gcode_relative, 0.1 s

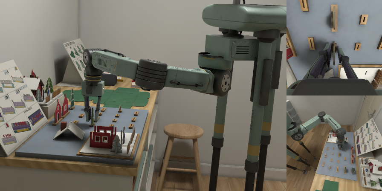R 673 -172 59, 0 -1 -100, -93 38 0, 20. Base. Camera 958 1400 516, -30 -93 -22, -96 29 5

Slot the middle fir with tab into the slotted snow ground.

G91 G1 X0.0 Y0.0 Z0.0 A0.0 B0.0 C0.0 S0.0
